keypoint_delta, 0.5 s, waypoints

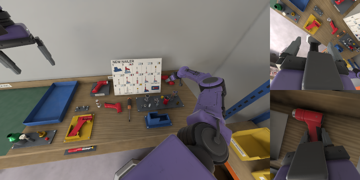R 347 598 720, -28 82 50, 87 0 49, 44. L -374 178 300, 0 100 0, 83 0 57, 94. Base. Head -34 46. Camera 621, 0 72 69, 100 0 0

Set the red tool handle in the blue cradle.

R512448454508500505491500495 L500500500 B500500500 E500500
